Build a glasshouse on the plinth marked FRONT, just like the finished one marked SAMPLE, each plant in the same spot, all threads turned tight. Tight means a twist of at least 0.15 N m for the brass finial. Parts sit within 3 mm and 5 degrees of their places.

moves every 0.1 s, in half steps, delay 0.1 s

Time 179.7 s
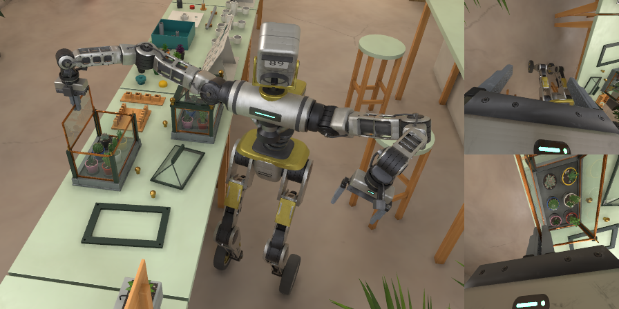C542 R360762611500600500599499484004e428715634 L591738459476597510412474540110e644705510

hold
R502508501
R502520501
R500538500
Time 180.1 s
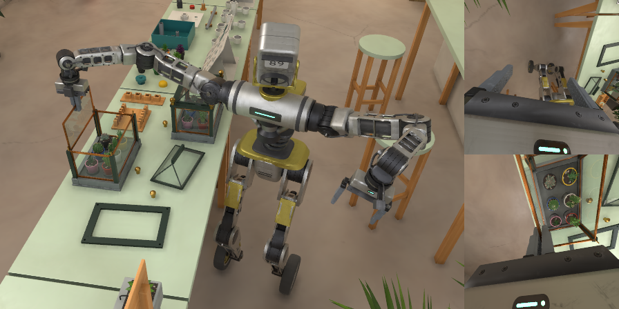C542 R360764611500600500599500484004e428715635 L591738459476597510412474540110e644705510

R500554500
R501564498
R501566498
R502566501
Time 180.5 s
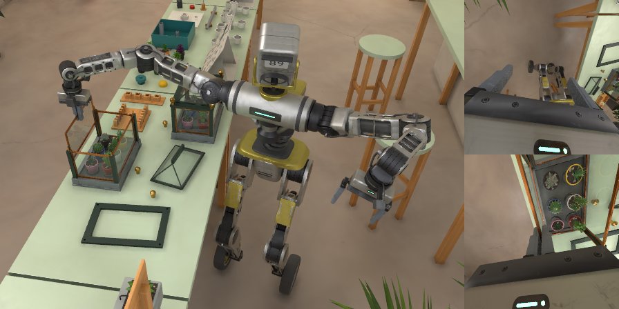C542 R360776611500600500599500484004e428718636 L591738459476597510412474540110e644705510

R502564501
R500556500
R500546500
R502532501
